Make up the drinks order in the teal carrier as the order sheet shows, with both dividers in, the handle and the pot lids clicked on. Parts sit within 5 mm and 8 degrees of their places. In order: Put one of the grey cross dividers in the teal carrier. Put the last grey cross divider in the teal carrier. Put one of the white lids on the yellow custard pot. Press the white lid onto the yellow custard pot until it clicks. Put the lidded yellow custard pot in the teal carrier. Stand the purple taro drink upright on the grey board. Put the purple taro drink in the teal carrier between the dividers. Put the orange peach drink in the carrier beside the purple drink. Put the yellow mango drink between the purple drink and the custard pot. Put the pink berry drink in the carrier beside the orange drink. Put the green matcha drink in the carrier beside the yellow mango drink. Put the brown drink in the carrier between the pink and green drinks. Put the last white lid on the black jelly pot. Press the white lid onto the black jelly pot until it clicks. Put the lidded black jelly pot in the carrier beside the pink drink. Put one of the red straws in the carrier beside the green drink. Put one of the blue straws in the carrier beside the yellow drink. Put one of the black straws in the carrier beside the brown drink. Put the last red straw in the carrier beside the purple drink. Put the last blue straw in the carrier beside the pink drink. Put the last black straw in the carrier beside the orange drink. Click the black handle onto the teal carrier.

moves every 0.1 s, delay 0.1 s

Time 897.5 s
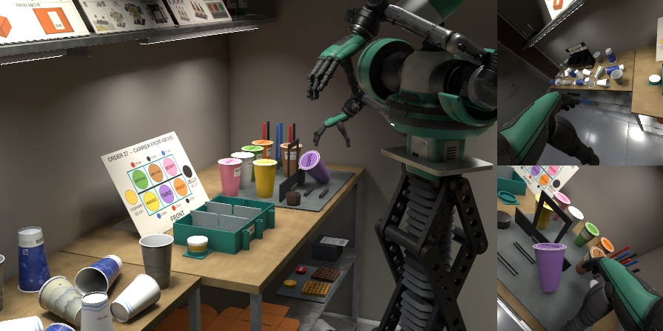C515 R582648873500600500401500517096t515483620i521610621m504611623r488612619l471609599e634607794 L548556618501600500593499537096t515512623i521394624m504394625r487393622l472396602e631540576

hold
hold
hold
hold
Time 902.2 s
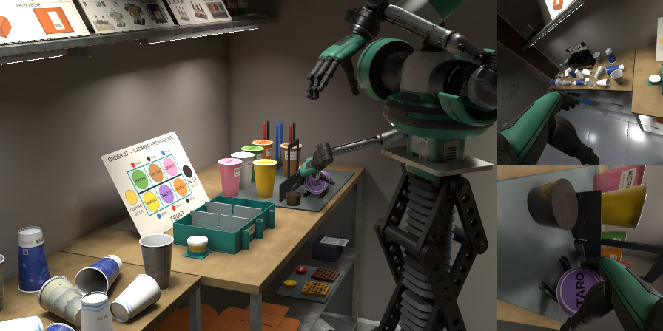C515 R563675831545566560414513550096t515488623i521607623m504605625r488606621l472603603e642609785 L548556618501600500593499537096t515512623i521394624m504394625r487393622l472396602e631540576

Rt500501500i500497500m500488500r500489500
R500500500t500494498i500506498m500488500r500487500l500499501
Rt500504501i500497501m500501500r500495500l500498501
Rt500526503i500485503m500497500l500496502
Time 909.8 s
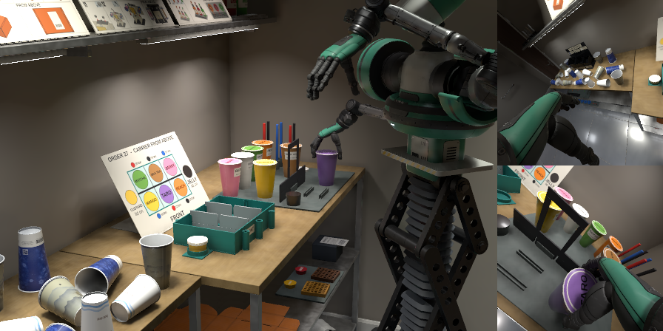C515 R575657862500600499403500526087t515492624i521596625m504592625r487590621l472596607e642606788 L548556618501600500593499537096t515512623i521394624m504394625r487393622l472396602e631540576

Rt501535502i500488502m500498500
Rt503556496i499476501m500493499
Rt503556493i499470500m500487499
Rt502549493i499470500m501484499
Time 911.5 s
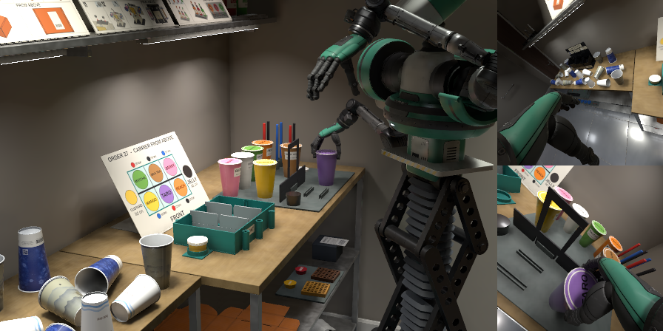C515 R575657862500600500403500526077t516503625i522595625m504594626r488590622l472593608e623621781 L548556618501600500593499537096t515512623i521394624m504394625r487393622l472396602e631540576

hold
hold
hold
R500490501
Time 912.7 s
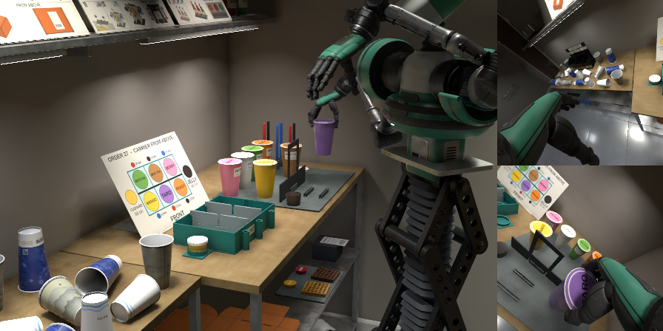C515 R571622861500600500403500525077t516503625i522595625m504594626r488591622l472593608e617617790 L548556618501600500593499537096t515512623i521394624m504394625r487393622l472396602e631540576

R474451488e521471525
R467457484500499501500e510474523
R460464480501499501500e495483518
R455474477502499501500
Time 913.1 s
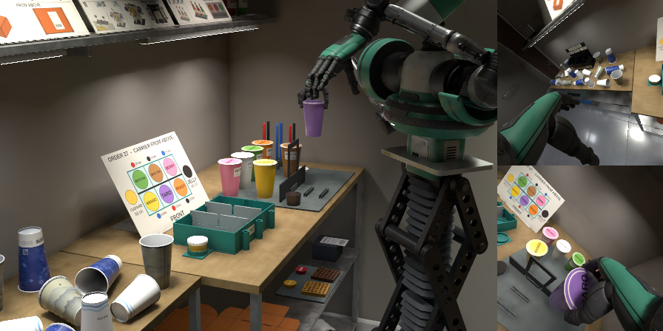C515 R559603856500600500403500525077t515503625i522595625m504594626r488591622l472593608e623606800 L548556618501600500593499537096t515512623i521394624m504394625r487393622l472396602e631540576

R452483474
R452493471502500502500
R454499469503500502500
R456504467503499502500
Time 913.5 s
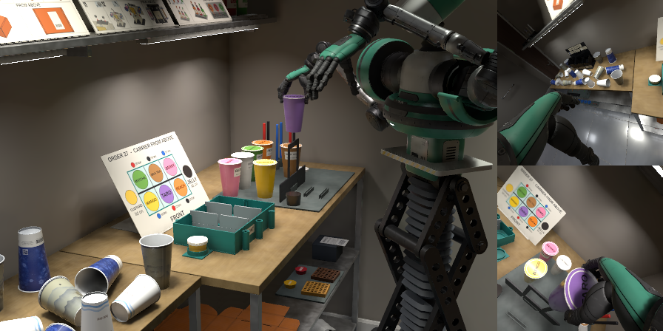C515 R536599843499600504403498524077t515503625i522595625m504594626r488591622l472593608e615604805 L548556618501600500593499537096t515512623i521394624m504394625r487393622l472396602e631540576

R458506465503499502500
R459507462503499502500
R461508460503499502500
R463508459502499502500
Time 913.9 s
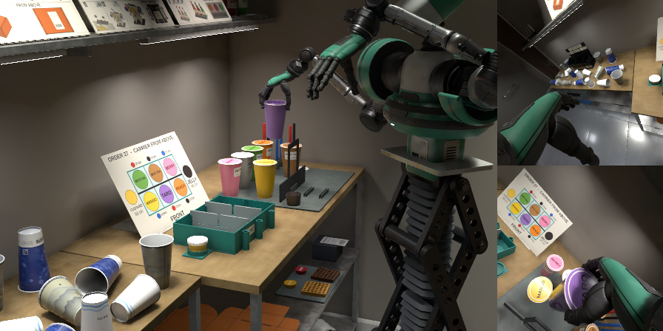C515 R521602830497600508403496523077t516503625i522595625m504594626r488591622l472593608e611605805 L548556618501600500593499537096t515512623i521394624m504394625r487393622l472396602e631540576

R465508457502499502500
R468508455e481501500
R471507453500499501500
R474507451499499500500
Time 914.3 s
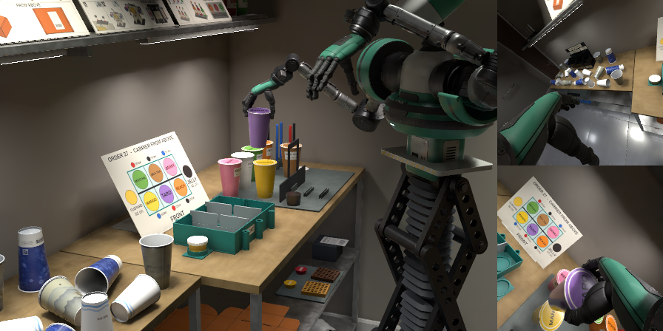C515 R506606812496599510403494521077t516503625i522595625m504594626r488591622l472593608e604605805 L548556618501600500593499537096t515512623i521394624m504394625r487393622l472396602e631540576

R476507450499499500500
R479508449498499500500
R482509448498499499500
R486510447497499499500
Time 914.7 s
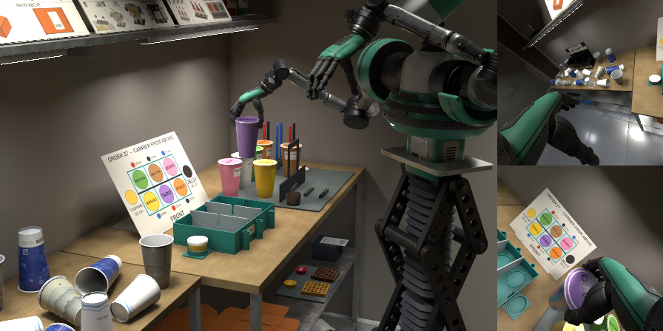C515 R496610791496600508402495520077t516503625i522595625m504594626r488591622l472593608e594603806 L548556618501600500593499537096t515512623i521394624m504394625r487393622l472396602e631540576

R489511447497499499500
R491512447497499499500
R493513447497499499500
R496515447497499499500
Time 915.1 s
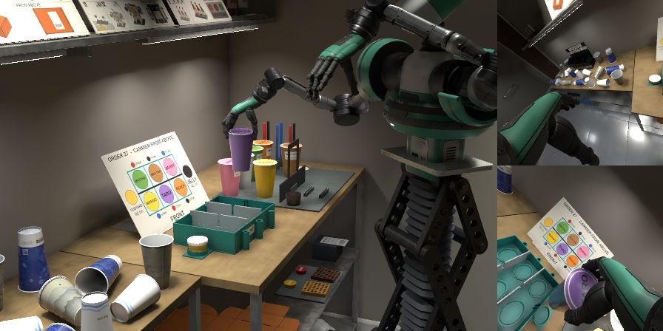C515 R491616769498600504402498519077t515503625i522595625m504594626r488591622l472593608e584600806 L548556618501600500593499537096t515512623i521394624m504394625r487393622l472396602e631540576

R498517448497499499500
R499519449
R501522450498499500500
R503527452498499500500
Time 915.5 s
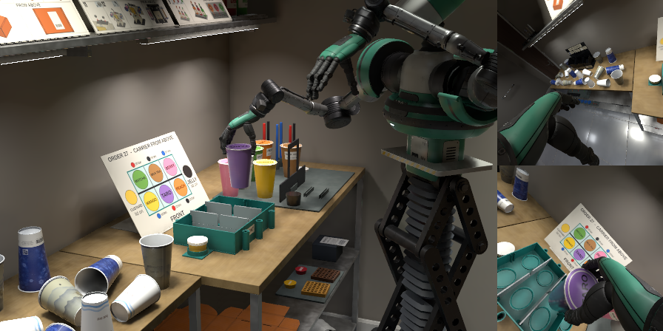C515 R490624747500600502402499518077t515503625i522595625m504594626r488591622l472593608e574601800 L548556618501600500593499537096t515512623i521394624m504394625r487393622l472396602e631540576

R504532456
R504538465
R503540475499499500500
R503535487
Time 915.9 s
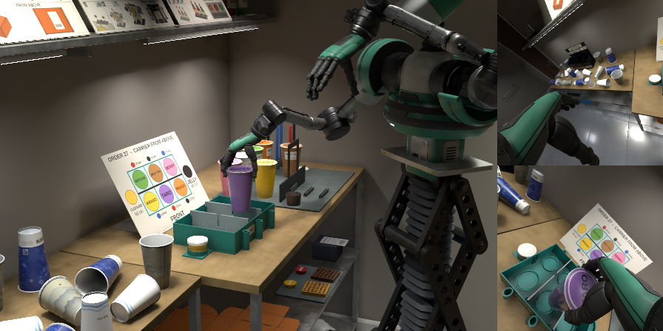C515 R491639730500600500401500517077t515503625i522595625m504594626r488591622l472593608e571609790 L548556618501600500593499537096t515512623i521394624m504394625r487393622l472396602e631540576

R502526495
R501514500
R500504501
Rt501547493i498470500m502483498
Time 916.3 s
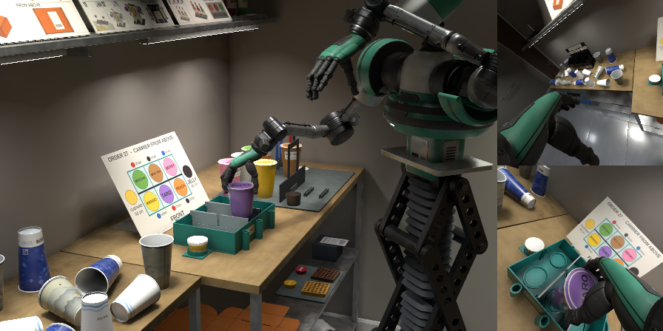C515 R491649728500600500401500516077t515503625i522595625m504594626r488591622l472593608e573612787 L548556618501600500593499537096t515512623i521394624m504394625r487393622l472396602e631540576

hold
R501498500
hold
hold
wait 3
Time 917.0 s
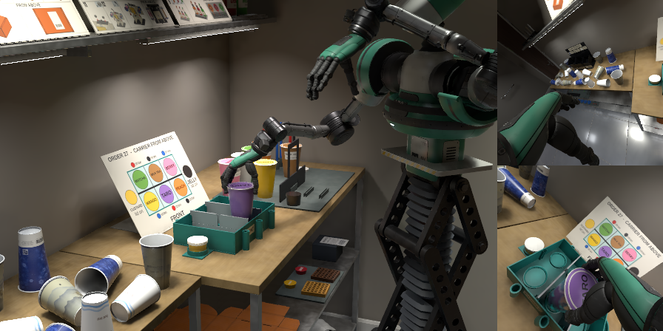C515 R491649728500600500401500516077t515503625i521595625m505594626r488591622l472593608e573612787 L548556618501600500593499537096t515512623i521394624m504394625r487393622l472396602e631540576

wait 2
R500502501
R499508502
R499511502
R500511501
R501510500e501500500
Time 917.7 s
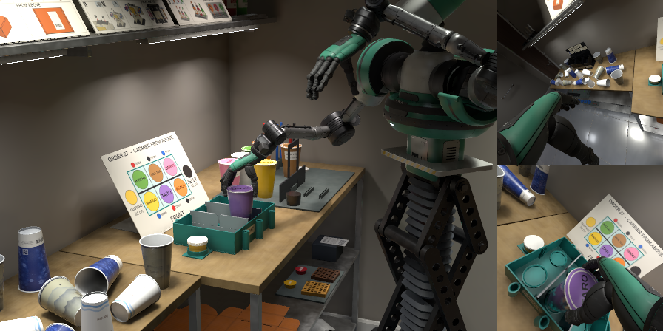C515 R491653728500600500401500516077t515503625i521595625m505594626r488591622l472593608e574613787 L548556618501600500593499537096t515512623i521394624m504394625r487393622l472396602e631540576

R501509499e501500500
R500504500
Rt503547493m500483498
hold
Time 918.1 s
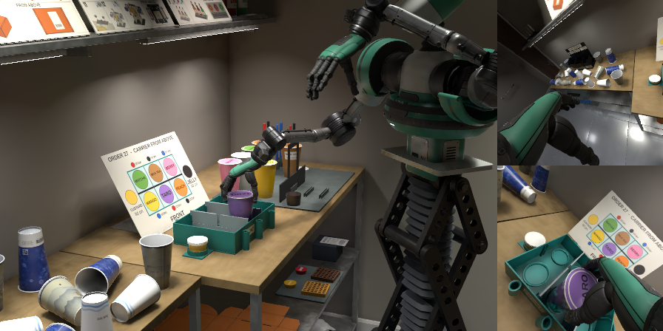C515 R491657728500600500401500516077t515503625i521595625m505594626r488591622l472593608e575613787 L548556618501600500593499537096t515512623i521394624m504394625r487393622l472396602e631540576

hold
R500500500t501536497i498477501m501487499r501496500
R500498500t500512501i499492501m500496500r500499500
R500497500t499500500i500500501m500501500r500501500
R500494500t500499500i500501500m500502500r500502500l500501499
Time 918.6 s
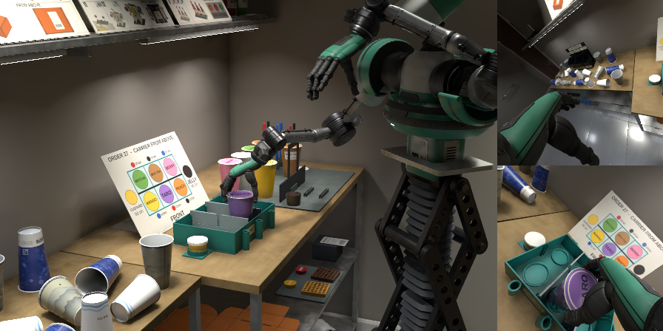C515 R491657728500600500401500516081t515500625i521597625m504595626r488591622l472593608e575613787 L548556618501600500593499537096t515512623i521394624m504394625r487393622l472396602e631540576

R500485500i500501500m500502500r500502500l500502499
R501477500t500500501m500502500r500503500l500504499
R501473500t499496500i500504500m500505500r500507500l500507497
R501476501t499490498i500510498m500511499r500513499l500508496
